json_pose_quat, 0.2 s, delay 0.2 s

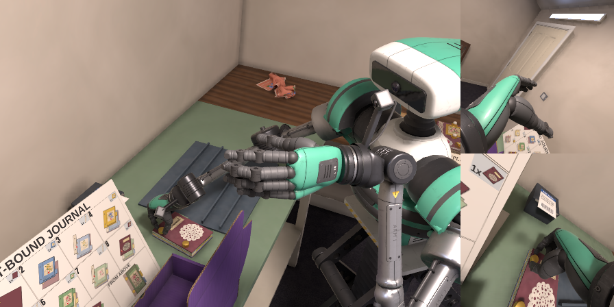R 577 -269 47, -1 0 -100, 61 -79 0, 9, tips 15 29 124, 16 62 125, 7 45 63, -10 42 56, -22 42 51. L 500 179 609, 73 -67 -11, -68 -70 -22, 96, tips 15 12 123, 21 -106 124, 4 -106 125, -13 -107 122, -28 -104 102. Base. Camera 708 705 979, -27 -79 -56, -96 28 6
{"right": {"position": [0.577, -0.269, 0.047], "rotation": [0.000, 0.947, 0.321, -0.003], "gripper": 0.009, "thumb": [0.015, 0.029, 0.124], "index": [0.016, 0.062, 0.125], "middle": [0.007, 0.045, 0.063], "ring": [-0.010, 0.042, 0.056], "little": [-0.022, 0.042, 0.051]}, "left": {"position": [0.500, 0.179, 0.609], "rotation": [0.171, 0.658, -0.347, 0.646], "gripper": 0.096, "thumb": [0.015, 0.012, 0.123], "index": [0.021, -0.106, 0.124], "middle": [0.004, -0.106, 0.125], "ring": [-0.013, -0.107, 0.122], "little": [-0.028, -0.104, 0.102]}, "base": [0.000, 0.000, 0.000]}

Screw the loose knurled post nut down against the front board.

{"right": {"position": [0.571, -0.271, 0.048], "rotation": [0.002, 0.789, 0.615, -0.004], "gripper": 0.014, "thumb": [0.015, 0.026, 0.124], "index": [0.015, 0.068, 0.125], "middle": [0.007, 0.043, 0.072], "ring": [-0.010, 0.040, 0.063], "little": [-0.022, 0.040, 0.055]}, "left": {"position": [0.500, 0.179, 0.610]}}
